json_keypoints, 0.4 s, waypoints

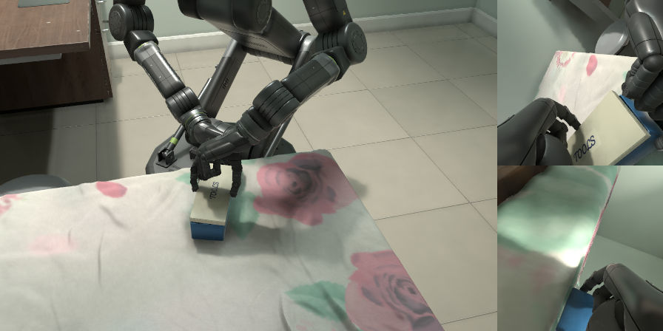R 387 250 541, 83 41 -38, -44 90 -1, 40, tips 15 11 124, 15 86 126, 7 45 63, -10 42 56, -22 42 51. L 461 290 587, 34 6 -94, -44 89 -10, 45, tips 13 -4 124, 15 -83 126, 6 -45 63, -10 -43 56, -22 -42 51. Camera 1113 772 1257, -68 -41 -60, -52 86 0
{"right": {"points": [287.1, 201.2, 586.3, 400.1, 223.5, 541.3, 373.5, 277.2, 541.0], "thumb": [15.1, 10.6, 124.4], "index": [14.9, 86.0, 125.7], "middle": [6.7, 45.0, 62.8], "ring": [-10.1, 42.2, 56.1], "little": [-22.1, 41.7, 50.8]}, "left": {"points": [419.9, 282.6, 699.4, 446.7, 318.7, 583.5, 475.3, 260.8, 590.3], "thumb": [12.9, -4.2, 124.1], "index": [15.1, -83.5, 125.5], "middle": [6.0, -44.8, 62.6], "ring": [-10.4, -42.8, 55.7], "little": [-22.0, -41.8, 50.9]}}

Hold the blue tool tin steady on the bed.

{"right": {"points": [287.2, 200.2, 586.3, 396.8, 229.4, 541.1, 376.6, 270.1, 541.3], "thumb": [16.2, 28.1, 122.7], "index": [16.8, 69.2, 124.6], "middle": [6.6, 45.1, 62.7], "ring": [-10.6, 41.7, 56.7], "little": [-21.7, 41.7, 50.7]}, "left": {"points": [415.3, 281.3, 691.7, 445.7, 309.8, 576.4, 467.8, 265.3, 582.1], "thumb": [14.4, -23.2, 123.2], "index": [16.6, -66.2, 124.2], "ring": [-10.6, -43.1, 55.5], "little": [-21.4, -41.1, 51.1]}}
